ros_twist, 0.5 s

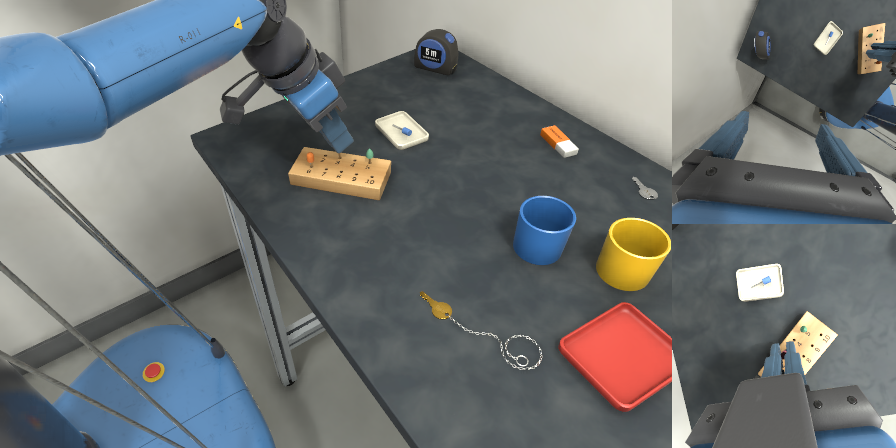R 471 -70 858, 41 -2 -91, -4 -100 0, 8. L 615 165 1097, 8 -4 -100, -94 -33 -6, 94. Camera 187 -579 1286, 33 62 -72, 85 -52 -7

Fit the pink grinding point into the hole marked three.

right_twist: {linear: {x: 0.001, y: 0.000, z: -0.009}, angular: {x: 0.00, y: 0.00, z: 0.00}}
right_gripper: {position: 0.000}
left_twist: {linear: {x: 0.000, y: 0.000, z: 0.000}, angular: {x: 0.00, y: 0.00, z: 0.00}}
left_gripper: {position: 0.094}
